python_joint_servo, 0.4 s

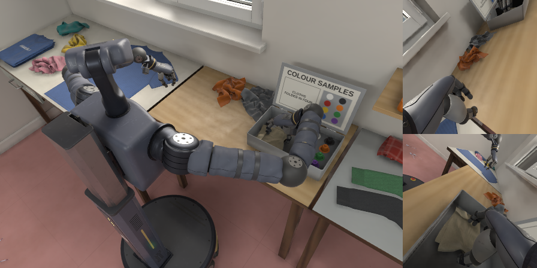R joints 66 62 -73 77 120 -74 -82, 523 -338 46, 0 6 -100, 5 100 6, 76, tips 15 1 125, 24 92 125, 7 93 125, -10 41 66, -21 39 59. L joints 58 72 -61 114 82 -54 -1, 499 272 102, 1 -1 -100, -76 65 -2, 9, tips 15 -30 124, 15 -64 125, 6 -44 74, -10 -40 66, -21 -39 59. Torso joints 601. Base. Camera -259 -649 1006, 47 47 -75, 61 -79 -11
right.servo_j([1.153, 1.082, -1.281, 1.339, 2.102, -1.293, -1.431])
right.gripper.move(0.076)
right.move_thumb(0.015, 0.001, 0.125)
right.move_index(0.024, 0.092, 0.125)
right.move_middle(0.007, 0.093, 0.125)
right.move_ring(-0.010, 0.041, 0.066)
right.move_little(-0.021, 0.039, 0.059)
left.servo_j([1.010, 1.262, -1.063, 1.994, 1.424, -0.947, -0.019])
left.gripper.move(0.009)
left.move_thumb(0.015, -0.030, 0.124)
left.move_index(0.015, -0.064, 0.125)
left.move_middle(0.006, -0.044, 0.074)
left.move_ring(-0.010, -0.040, 0.066)
left.move_little(-0.021, -0.039, 0.059)
torso.move(0.601)
base.move(0.000, 0.000, 0.000)

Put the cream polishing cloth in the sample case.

right.servo_j([1.195, 1.102, -1.269, 1.377, 2.078, -1.331, -1.374])
right.gripper.move(0.077)
right.move_index(0.024, 0.093, 0.125)
base.move(0.000, 0.000, -0.001)
